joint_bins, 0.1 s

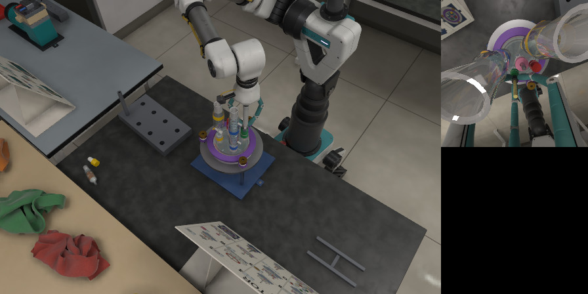R joints 132 20 -108 97 -59 83 26, 472 34 233, -2 -1 -100, -72 -70 2, 15, tips 0 -14 199, 12 7 199, -11 7 199. Torso joints 221. Base. Camera 986 510 1130, -37 -43 -82, -74 67 -2

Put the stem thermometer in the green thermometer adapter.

128 128 128 128 128 128 128 30 128 128 128 128 128 128 127 129 128 128 128 128 128
